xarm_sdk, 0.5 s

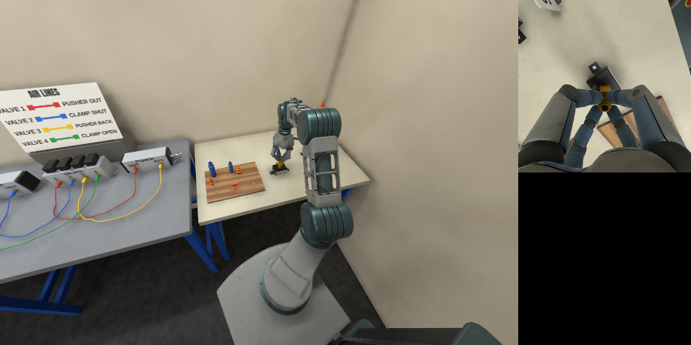R 536 -323 113, 0 0 -100, 4 100 0, 17, tips 0 -17 156, 18 0 157, 0 18 157, -18 0 157. Base. Camera 9 123 742, 58 -34 -74, -50 -86 0
arm.set_servo_cartesian([536.4, -323.1, 113.1, 180.0, 0.0, 177.5])
arm.set_gripper_position(88)
arm.move_thumb(0.0, -17.4, 156.4)
arm.move_index(17.6, 0.0, 157.4)
arm.move_middle(0.0, 18.3, 157.1)
arm.move_ring(-18.0, 0.0, 157.0)
base.move(0.0, 0.0, 0.0)

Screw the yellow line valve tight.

arm.set_servo_cartesian([536.1, -322.9, 113.9, 180.0, 0.1, 116.6])
arm.set_gripper_position(10)
arm.move_thumb(0.0, -2.7, 148.7)
arm.move_index(-6.1, 0.0, 143.3)
arm.move_middle(0.0, -5.4, 143.1)
arm.move_ring(4.7, 0.0, 143.9)
base.move(0.3, 0.0, 0.0)
